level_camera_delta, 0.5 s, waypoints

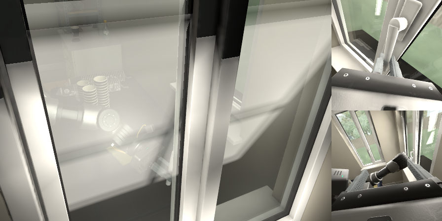R -643 316 694, 91 10 41, 41 2 -91, 110. L 31 642 674, 79 33 -52, -52 -8 -85, 18. Camera 1950, 1 52 85, 100 -2 0

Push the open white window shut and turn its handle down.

R500500500500500500500 L521500504511500481483
